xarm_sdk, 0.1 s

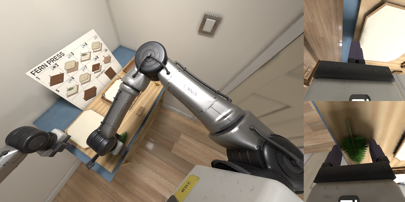R 360 64 42, 0 0 -100, 93 36 0, 75. L 512 240 70, 0 0 -100, 36 -93 0, 0. Base. Camera 209 -42 602, 36 -31 -88, -65 -76 0
right.set_servo_cartesian([359.8, 64.1, 41.8, 179.8, 0.1, 111.0])
right.set_gripper_position(678)
left.set_servo_cartesian([512.3, 239.9, 70.1, -180.0, -0.1, 21.3])
left.set_gripper_position(0)
base.move(0.0, 0.0, 0.0)

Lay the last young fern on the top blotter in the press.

right.set_servo_cartesian([359.9, 63.9, 40.3, 179.8, 0.1, 110.8])
right.set_gripper_position(488)
left.set_servo_cartesian([512.4, 240.0, 70.1, -179.9, -0.1, 21.3])
